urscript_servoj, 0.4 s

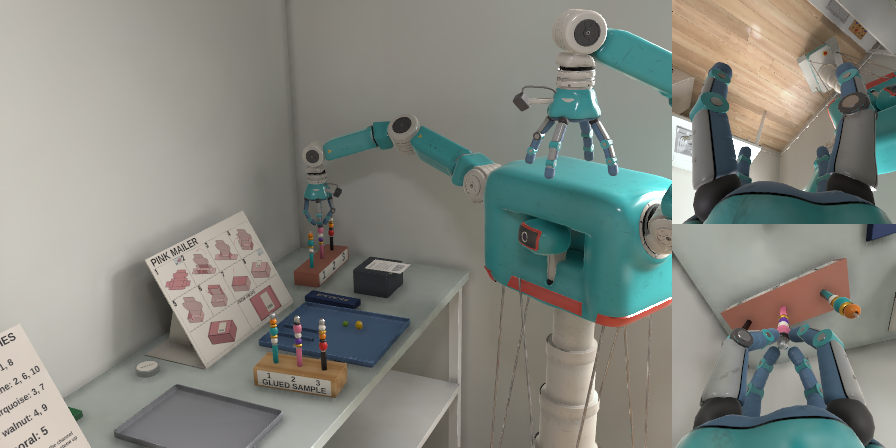R joints 5 110 -41 56 -51 74 167, 225 -801 991, -1 1 -100, 84 -55 -1, 18, tips 0 -16 123, 16 0 123, 0 16 123, -16 0 123. L joints 150 61 -116 64 -41 115 -46, 401 290 1399, 1 0 -100, 25 -97 1, 126, tips 0 73 123, 73 0 123, 0 -73 123, -73 0 123. Torso joints 462. Base. Camera 1399 1105 1713, -52 -80 -31, -83 55 -4
servoj([0.0849, 1.9167, -0.7207, 0.9754, -0.8938, 1.2922, 2.9062]) # right
rq_move(218) # right
set_thumb([0.000, -0.016, 0.123]) # right
set_index([0.016, 0.000, 0.123]) # right
set_middle([0.000, 0.016, 0.123]) # right
set_ring([-0.016, 0.000, 0.123]) # right
servoj([2.6221, 1.0587, -2.0207, 1.1235, -0.7224, 2.0111, -0.7995]) # left
rq_move(0) # left
set_thumb([0.000, 0.073, 0.123]) # left
set_index([0.073, 0.000, 0.123]) # left
set_middle([0.000, -0.073, 0.123]) # left
set_ring([-0.073, 0.000, 0.123]) # left
set_torso([0.462])
set_base([0.000, 0.000, 0.0000])

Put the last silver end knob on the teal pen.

servoj([0.1060, 1.9798, -0.6943, 1.0011, -0.8900, 1.3546, 2.8766]) # right
rq_move(230) # right
set_thumb([0.000, -0.012, 0.123]) # right
set_index([0.012, 0.000, 0.123]) # right
set_middle([0.000, 0.013, 0.123]) # right
set_ring([-0.011, 0.000, 0.123]) # right
set_base([0.000, 0.000, -0.0005])
